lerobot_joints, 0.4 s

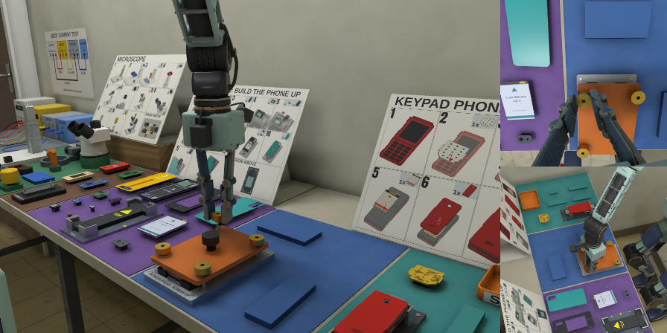R joints 17 40 34 106 -32 43 -160, 503 75 78, 0 -1 -100, 26 -97 1, 25. Torso joints 327. Base. Camera 11 -464 366, 71 65 -27, 67 -74 -3
{"j1.pos": 16.8, "j2.pos": 40.5, "j3.pos": 33.7, "j4.pos": 106.3, "j5.pos": -32.2, "j6.pos": 43.3, "j7.pos": -160.0, "grip.pos": 18, "t1.pos": 326.5, "forward.pos": 0.0, "left.pos": 0.0, "turn_left.pos": 0.0}

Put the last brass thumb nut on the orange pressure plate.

{"j1.pos": 17.0, "j2.pos": 40.5, "j3.pos": 33.8, "j4.pos": 106.9, "j5.pos": -32.2, "j6.pos": 42.5, "j7.pos": -160.0, "grip.pos": 0, "t1.pos": 326.6, "forward.pos": -0.1, "left.pos": 0.0, "turn_left.pos": 0.0}
